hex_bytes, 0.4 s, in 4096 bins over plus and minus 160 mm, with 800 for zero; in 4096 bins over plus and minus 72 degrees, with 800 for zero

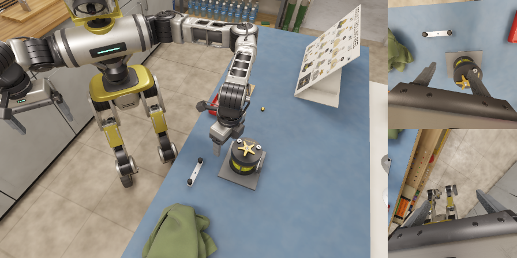R -408 484 397, 0 100 0, -93 0 -36, 110. L 85 619 413, 0 100 0, 65 0 76, 75. Base. Camera 793, -2 79 61, 100 2 0

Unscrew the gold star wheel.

80080080080080080000061EA657F97FC802B4850B800800800
